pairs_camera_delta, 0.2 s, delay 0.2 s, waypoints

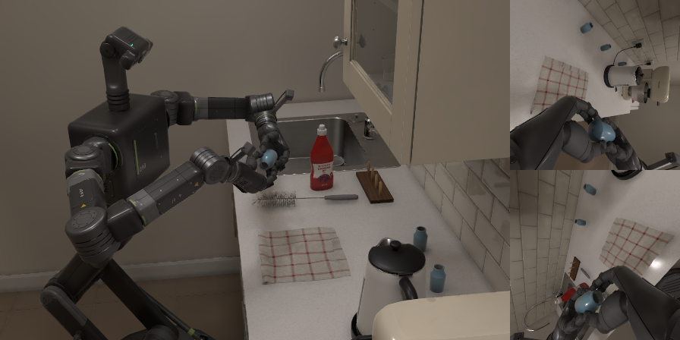R 28 -17 1594, 34 -43 84, 57 80 18, 30, tips 15 22 124, 24 69 126, 6 66 125, -11 43 56, -22 42 51. L 39 -34 1625, -31 43 -85, -64 -76 -14, 30, tips 15 -23 124, 24 -69 125, 6 -67 125, -10 -42 56, -22 -42 51. Base. Camera 1875, -4 -89 -45

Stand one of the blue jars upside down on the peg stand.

R: position x=+0 y=-1 z=+0 rotation rx=-0.2 ry=+0.1 rz=-0.2 grip=+6 thumb thumb_x=+0 thumb_y=-3 thumb_z=+0 index index_x=+0 index_y=+2 index_z=+0 middle middle_x=+0 middle_y=+2 middle_z=+0 ring ring_x=+0 ring_y=+0 ring_z=+0 little little_x=+0 little_y=+0 little_z=+0 | L: position x=+0 y=+0 z=+0 rotation rx=-0.2 ry=+0.3 rz=+0.1 grip=-14 thumb thumb_x=+1 thumb_y=-17 thumb_z=-4 index index_x=-1 index_y=+10 index_z=-2 middle middle_x=+0 middle_y=+7 middle_z=-2 ring ring_x=+0 ring_y=+0 ring_z=+0 little little_x=+1 little_y=+1 little_z=+1 | base forward=+0 left=+0 turn_left=+0.0
